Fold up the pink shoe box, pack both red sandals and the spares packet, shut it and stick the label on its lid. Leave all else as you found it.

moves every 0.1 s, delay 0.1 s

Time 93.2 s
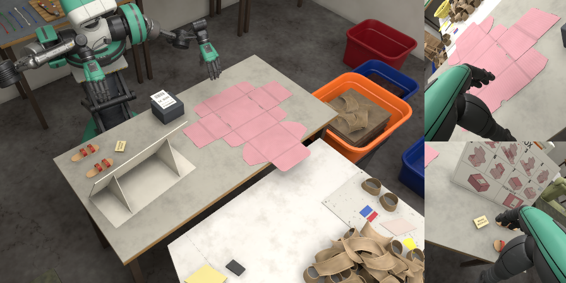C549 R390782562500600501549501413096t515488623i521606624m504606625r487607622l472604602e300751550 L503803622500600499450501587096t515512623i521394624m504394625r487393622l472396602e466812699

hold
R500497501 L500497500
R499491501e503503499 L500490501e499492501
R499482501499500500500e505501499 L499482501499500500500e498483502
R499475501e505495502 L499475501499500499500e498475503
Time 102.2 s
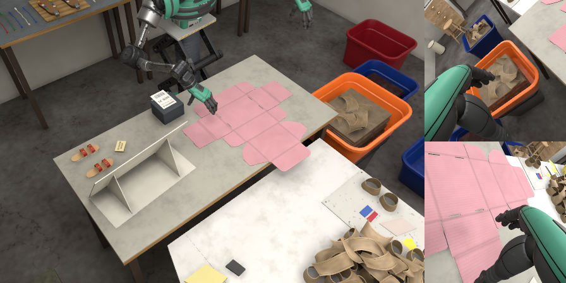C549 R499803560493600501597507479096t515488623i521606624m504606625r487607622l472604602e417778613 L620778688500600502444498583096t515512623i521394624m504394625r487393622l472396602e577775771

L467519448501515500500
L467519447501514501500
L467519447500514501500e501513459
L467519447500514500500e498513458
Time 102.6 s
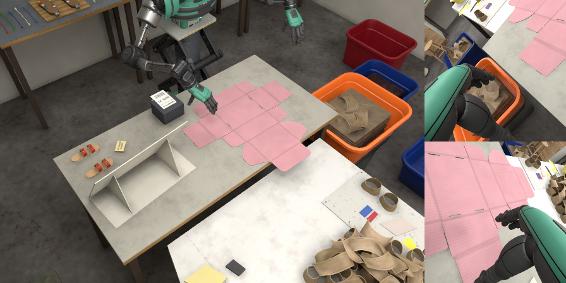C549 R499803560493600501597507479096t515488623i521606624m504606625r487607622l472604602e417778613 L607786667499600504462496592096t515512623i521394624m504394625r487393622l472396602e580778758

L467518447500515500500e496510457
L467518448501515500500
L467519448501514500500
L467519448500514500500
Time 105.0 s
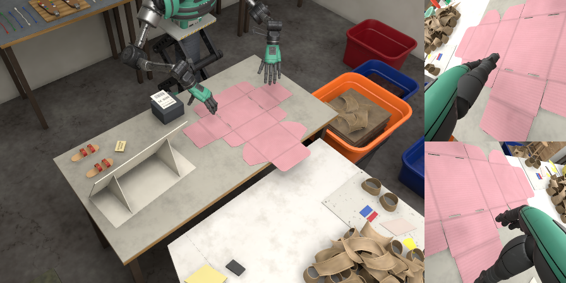C549 R499803560493600501597507479096t515488623i521606624m504606625r487607622l472604602e417778613 L578803621501600507504493600014t557402582i527367608m504380623r484374613l461385594e573783720

Lt481513506i501515507r504554441l512555454
Lt489508504i500507502l507519457
Lt497504500i500500499m500500493l503500481
Lt499502500m500499494r500499494l501499493
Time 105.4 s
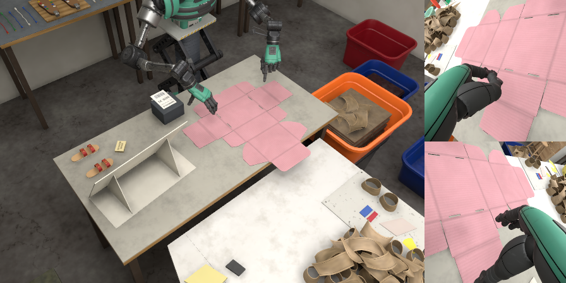C549 R499803560493600501597507479096t515488623i521606624m504606625r487607622l472604602e417778613 L578803621501600507504493600000t533420595i528393624m505461569r490464564l477463558e573783720

Rt505503501i500503499 Li501496498r500498495
Rt534524502i501513494m500508499r500503499 Lt500501500
Rt557554489i503522488m500522495r499512496l498504497
Rt554580469i505532477m500535486r497525488l494507495
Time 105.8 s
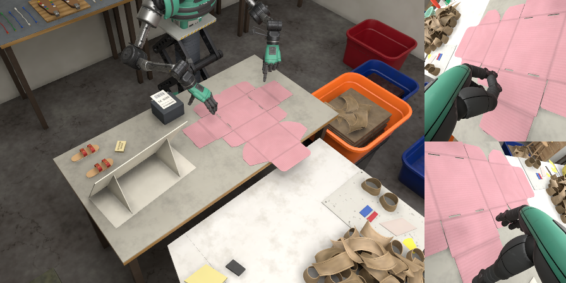C549 R499803560493600501597507479096t524493625i521609623m504608625r487607621l472604602e417778613 L578803621501600507504493600000t533422595i528394624m505460564r490462559l478462554e573783720

Rt517589453i505526479m500532484r496528483l491513489
Rt486568461i503516485m501521486l490516486
Ri501505494m501511491r498510492l493511489
Rt485513494i500501499m500503497
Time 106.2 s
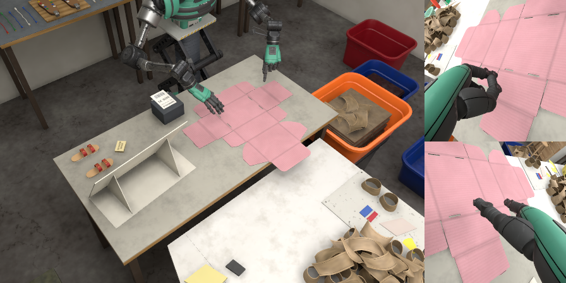C549 R499803560493600501597507479039t573589582i526640602m504646609r484636606l464614595e417778613 L578803621501600507504493600000t533422595i528394624m505460564r490462558l478462554e573783720

Rt493499505i501496504m500476514r500492507l499501499
Rt493489513i502487511m500419514r502451519l502478512
Rt486483516i503480515m501395475r506407496l511436507
Rt479482513i502476515m501420446r507410451l517421475
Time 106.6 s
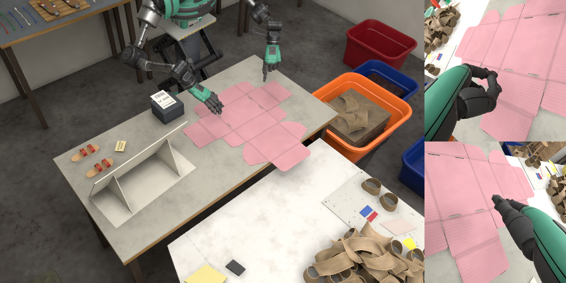C549 R499803560493600501597507479014t555598582i527635606m504619623r484625614l461615594e417778613 L578803621501600507504493600000t533422595i528394624m505460564r490462558l478462554e573783720

Rt482486508r504447441l512445454
Rt489491504i500490505l507481457
Rt497498500m500500493l503500481
Rt499498499m500501494r500501494l501501493
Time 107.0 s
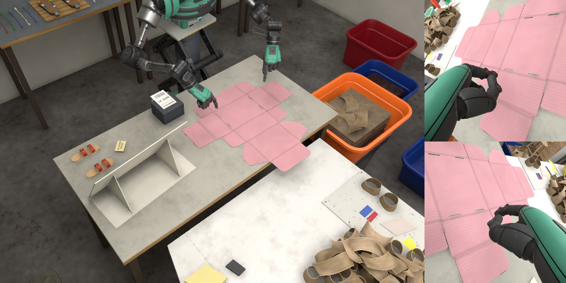C549 R499803560493600501597507479000t533579596i529611621m505539569r490536564l477537558e417778613 L578803621501600507504493600000t533422595i528394624m505460564r490462558l478462554e573783720

R502507493t500499499 L507507496
R505520481r500501497 L519519490
R508531471501500500500 L528530485
R509535468 L531534483
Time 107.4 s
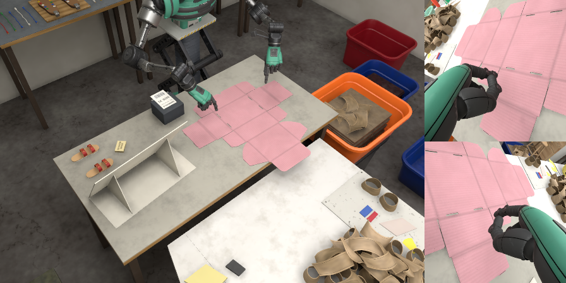C549 R500808555493600502597507479000t533578595i529610622m505540564r490537559l478538554e422779612 L583808619501600507504493600000t533422595i528394624m505460564r490462558l478462554e573782717

R509535468 L531534483
R509534468 L531533484
R508532472 L528531486
R506530478 L523528488
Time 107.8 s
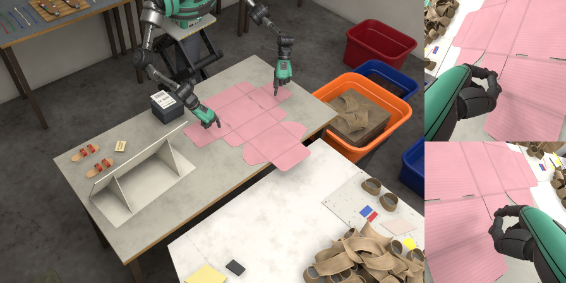C549 R504822541493600503597507479000t533578595i529610622m505540564r490537559l478538554e434779608 L596822612500600507504493600000t533422595i528394624m505460564r490462558l478462554e572779710

R504526486 L515525492
R502521493 L507521496
R500514498 L502514499
Ri500501499 L500506501i500497498
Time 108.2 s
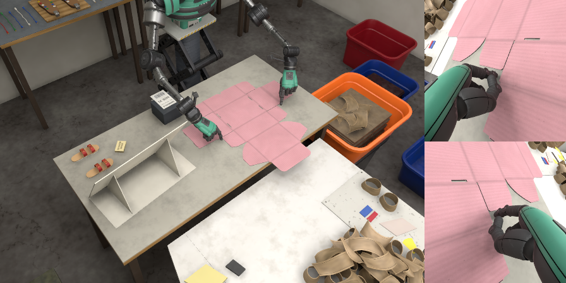C549 R505832536493600502597507479000t533578595i529610622m505540564r490537559l478538554e440778607 L601831609500600507504493600000t533422595i528394624m505460564r490462558l478462554e570777705

R500505501 Li500496498
L500504500501499500500i500496497
Ri499498501 Li501496497
Ri499498501 Li501496496
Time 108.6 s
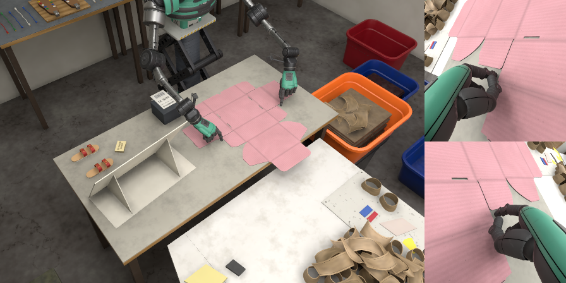C549 R505832536494600501597506478000t533578595i529611621m505540564r490537559l478538554e440779608 L601832609501600506504494600000t533422595i528393624m505460564r490462558l478462554e570777706

R501503505 L498503503
R503500512501499502500i499497501 L495502508502501500500i501496495
R506499518501497502500 L496501514i501497496
R509499520500495501500i501497501 L502500521501502500500
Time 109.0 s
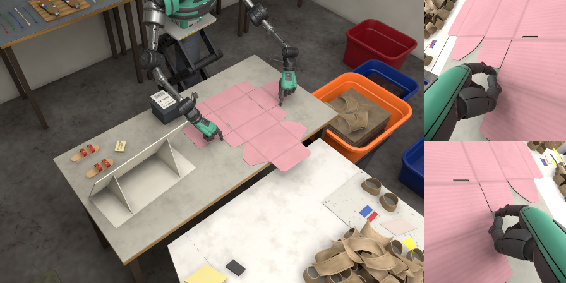C549 R506832539494600502598506479000t533578595i527610621m505540564r490537559l478538554e438780609 L600832611501600507504493600000t533422595i529388619m505460564r490462558l478462554e570780709

R512499520500494501500 L508499525500502500500
R513500520500494501500i502499500 L510499525500502500500i500500501
R514500519500494501500i502500500 L510500524500502501500i500498501
R513500519501494500500i502501500 L509500524501503501500i500499502
